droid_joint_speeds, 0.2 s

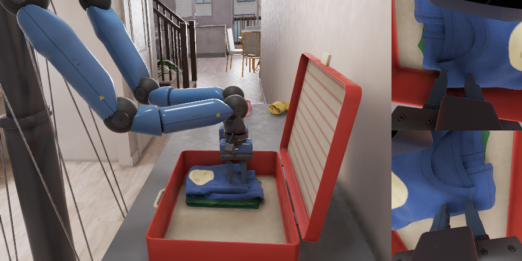R joints -18 25 70 0 -93 -72, 568 -60 82, 2 0 -100, 100 0 2, 29. L joints -17 23 73 0 -95 -74, 559 75 81, 2 0 -100, -100 0 -2, 32. Torso joints 766. Base. Camera 575 -1036 574, -12 94 -32, 99 11 -4

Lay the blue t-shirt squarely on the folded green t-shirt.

[0.01, 0.11, -0.22, 0.02, 0.03, -0.02, 0.69, 0.01, 0.09, -0.17, 0.00, 0.01, -0.01, 0.66, 0.000, 0.000, 0.000, 0.00]
